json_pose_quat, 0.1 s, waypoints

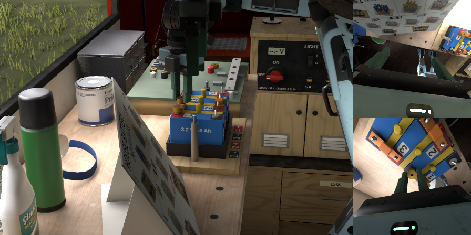R 458 30 151, 0 0 -100, -85 52 0, 24. L 375 339 345, 0 0 -100, 0 -100 0, 110. Base. Camera 229 1389 669, 16 -91 -39, -99 -17 -2
{"right": {"position": [0.458, 0.030, 0.151], "rotation": [0.002, -0.488, 0.873, -0.001], "gripper": 0.024}, "left": {"position": [0.375, 0.339, 0.345], "rotation": [0.000, 1.000, 0.000, -0.001], "gripper": 0.110}, "base": [0.000, 0.000, 0.000]}

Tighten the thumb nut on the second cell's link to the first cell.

{"right": {"position": [0.459, 0.031, 0.151], "rotation": [0.000, -0.063, 0.998, -0.001], "gripper": 0.000}, "left": {"rotation": [0.000, 1.000, 0.000, 0.000]}}
